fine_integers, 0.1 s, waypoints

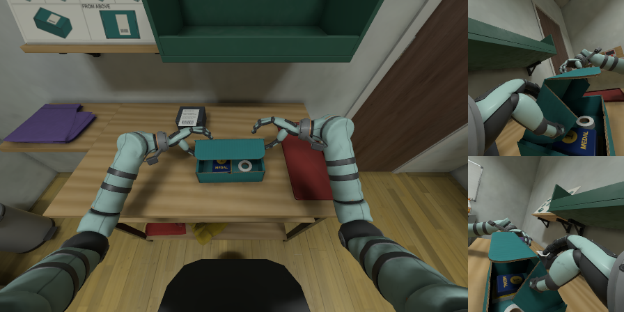R 513 -86 946, -13 71 -69, 63 60 50, 50, tips 12 8 104, 18 71 105, 3 70 105. L 514 102 910, -5 -75 -65, -63 53 -56, 58, tips 13 -4 104, 17 -75 106, 3 -75 105. Base. Head 0 43. Camera 167 0 1314, 60 0 -80, 0 -100 0
51264,-8634,94643,-8010,-24597,-9808,4967,1191,826,10445,1794,7112,10530,340,6994,10549,51366,10163,90953,8473,-24529,10911,5835,1320,-394,10431,1746,-7474,10569,315,-7504,10530,0,0,0,5,7468

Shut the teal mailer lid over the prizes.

49900,-7756,98445,-11477,-25556,-7497,5938,1291,226,10445,1794,7424,10530,340,7434,10548,51333,10192,90913,8525,-24496,10805,5594,1305,-537,10434,1720,-7142,10592,320,-7569,10487,-2,2,0,-114,7378
